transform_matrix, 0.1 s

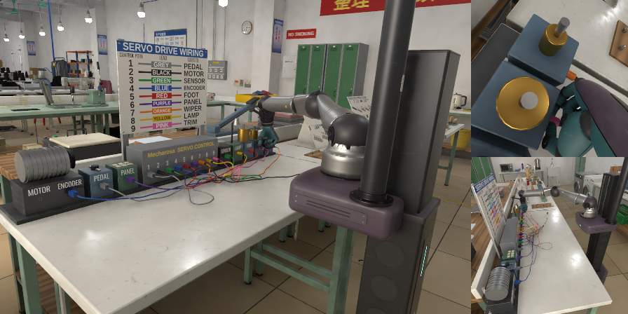R 651 -418 42, 13 37 -92, -8 -92 -38, 1, tips 14 36 105, 18 57 108, 7 45 63, -10 43 56, -22 42 51. Base. Camera -269 854 403, 63 -74 -25, -75 -66 4
matrix: 0.988 -0.078 0.133 0.651 -0.123 -0.922 0.367 -0.418 0.094 -0.379 -0.920 0.042; gripper: 0.001; thumb: 0.014 0.036 0.105; index: 0.018 0.057 0.108; middle: 0.007 0.045 0.063; ring: -0.010 0.043 0.056; little: -0.022 0.042 0.051
base: 0.000 0.000 0.000

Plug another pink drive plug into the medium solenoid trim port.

matrix: 0.990 -0.063 0.126 0.655 -0.106 -0.923 0.370 -0.413 0.093 -0.380 -0.920 0.042; gripper: 0.000; thumb: 0.021 0.056 0.093; index: 0.023 0.036 0.092; little: -0.022 0.042 0.052
